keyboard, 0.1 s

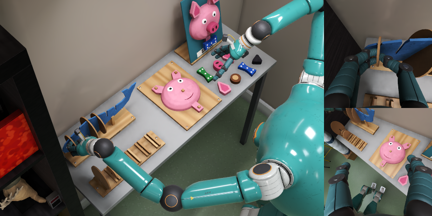R 221 1493 1207, -65 75 -11, 8 22 97, 126, tips 0 -75 146, 12 74 147, -12 74 147. L -339 1644 931, -58 68 45, 65 6 75, 0, tips 0 9 145, 12 -7 146, -12 -7 146. Base. Camera 1778, 0 83 56, 100 0 0

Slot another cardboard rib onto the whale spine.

L> thumb 0 1 0 index 0 -2 0 middle 0 -2 0
